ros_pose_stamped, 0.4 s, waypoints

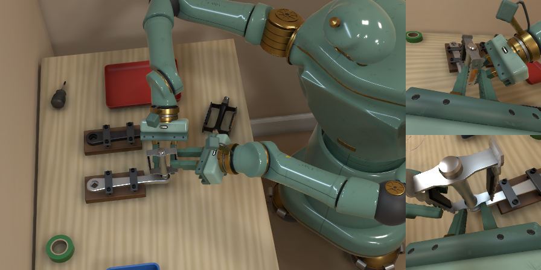R 615 -265 846, 56 41 -72, 59 -81 0, 27. L 601 -230 905, 33 -86 -39, -93 -35 0, 22. Camera 1229 377 2216, -44 -38 -81, -62 78 -2
right_pose: {position: {x: 0.6153, y: -0.2654, z: 0.8456}, orientation: {x: -0.882, y: -0.290, z: -0.354, w: 0.114}}
right_gripper: {position: 0.0271}
left_pose: {position: {x: 0.6013, y: -0.2301, z: 0.9052}, orientation: {x: 0.685, y: -0.473, z: 0.456, w: 0.314}}
left_gripper: {position: 0.0219}

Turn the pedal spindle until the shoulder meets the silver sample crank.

right_pose: {position: {x: 0.6181, y: -0.2666, z: 0.8459}, orientation: {x: -0.855, y: -0.358, z: -0.346, w: 0.145}}
right_gripper: {position: 0.0272}
left_pose: {position: {x: 0.5983, y: -0.2340, z: 0.9057}, orientation: {x: 0.708, y: -0.434, z: 0.471, w: 0.297}}
left_gripper: {position: 0.0196}
